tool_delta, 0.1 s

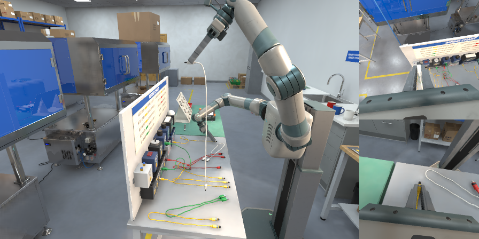R 306 781 1567, 61 79 -8, -13 0 -99, 12. L 50 50 832, -61 79 8, 12 0 99, 15. Base. Camera 1623, 0 35 94, 100 0 0

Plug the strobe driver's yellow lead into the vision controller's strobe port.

R500500500500500500488 L500500500500500500485 B500500500
